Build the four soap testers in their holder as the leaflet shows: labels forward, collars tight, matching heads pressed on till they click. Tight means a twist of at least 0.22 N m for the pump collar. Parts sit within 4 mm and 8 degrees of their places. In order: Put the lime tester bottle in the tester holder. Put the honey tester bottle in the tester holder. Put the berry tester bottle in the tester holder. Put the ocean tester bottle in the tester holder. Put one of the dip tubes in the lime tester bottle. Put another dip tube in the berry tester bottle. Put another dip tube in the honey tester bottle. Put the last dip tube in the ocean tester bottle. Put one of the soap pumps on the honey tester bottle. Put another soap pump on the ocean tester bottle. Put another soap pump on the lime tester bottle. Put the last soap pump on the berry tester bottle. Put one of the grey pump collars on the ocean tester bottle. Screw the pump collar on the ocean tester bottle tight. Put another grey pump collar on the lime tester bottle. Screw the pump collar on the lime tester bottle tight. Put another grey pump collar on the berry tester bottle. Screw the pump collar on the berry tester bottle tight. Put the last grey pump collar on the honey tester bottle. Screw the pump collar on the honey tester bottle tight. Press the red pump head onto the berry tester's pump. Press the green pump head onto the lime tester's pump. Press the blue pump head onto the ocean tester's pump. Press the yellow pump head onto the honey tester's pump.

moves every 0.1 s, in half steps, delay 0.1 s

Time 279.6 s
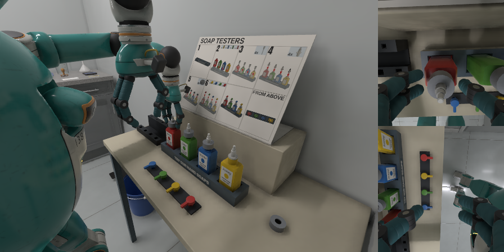C526 R474538339500600500431500428049t500467645i512532647m488532646e500469270 L484572402500600501567501426049t500533645i512467647m488468646e426504448

L502500501500384500500e501492498
L499500502500384500500m500500501
L499500502500382500500
L500500500500382500500
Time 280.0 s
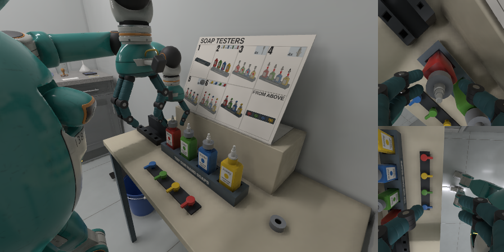C526 R474538339500600500431500428049t500467645i512532647m488532646e500469270 L484572403500600501600500505049t500533645i512467647m488467646e426503447

L502500501498382499500
L500500500498382499500
L499500502500382500500e500492500
L499500502500382500500
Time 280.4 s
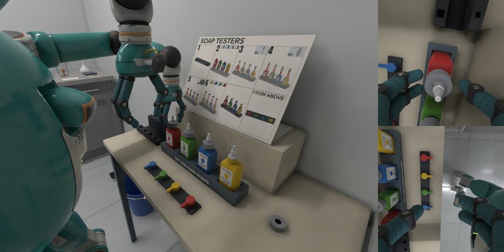C526 R474538339500600500431500428049t500467645i512532647m488532646e500469270 L484572403500600500558500581049t500533645i512467647m488468647e426503448

L499500502500390500500
L498500499499432502500
hold
L500500500500498500500
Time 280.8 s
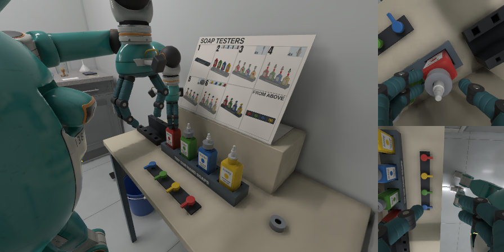C526 R474538339500600500431500428049t500467645i512532647m488532646e500469270 L484572403500600501491499600049t500533645i512467647m488468647e426502448

hold
L500500500t500496500i500504500m500505500
L500500497t500495500i500505500m500506500
L500498497
L500498497t500495500i500505500m500506500
